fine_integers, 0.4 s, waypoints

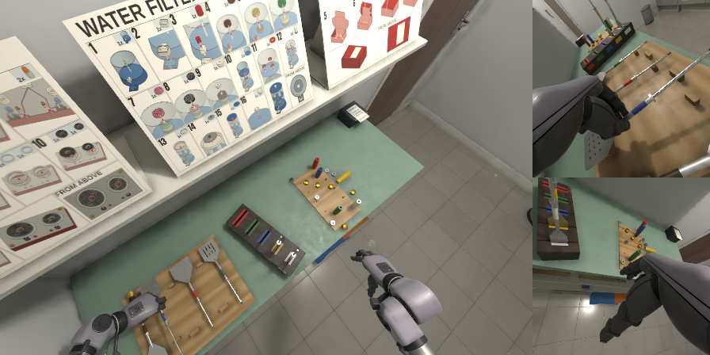R 195 -337 214, -21 0 -98, 98 4 -21, 96, tips 15 -12 123, 26 105 124, 5 106 125, -16 106 122, -40 102 103. L 160 409 75, -3 -1 -100, -52 85 0, 4, tips 15 -36 124, 21 -56 125, 5 -55 125, -11 -40 59, -27 -38 54. Base. Camera 221 -7 992, 44 -5 -90, -11 -99 0
19463,-33679,21352,-20715,-21448,2107,9600,1502,-1205,12306,2592,10543,12444,500,10634,12532,-1610,10618,12174,-3972,10202,10318,16047,40901,7462,8462,-29951,68,445,1508,-3620,12427,2124,-5613,12486,500,-5518,12508,-1145,-4009,5912,-2714,-3759,5433,0,0,0

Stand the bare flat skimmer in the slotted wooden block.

19479,-33690,21359,-20722,-21454,2117,9600,1499,-1201,12307,2591,10539,12445,500,10631,12533,-1610,10615,12175,-3972,10200,10320,20323,32992,14293,8190,-27251,1732,0,1690,-5612,11701,2022,-4699,12119,500,-4469,11985,-1143,-4106,5714,-2732,-3935,5114,10,-15,0
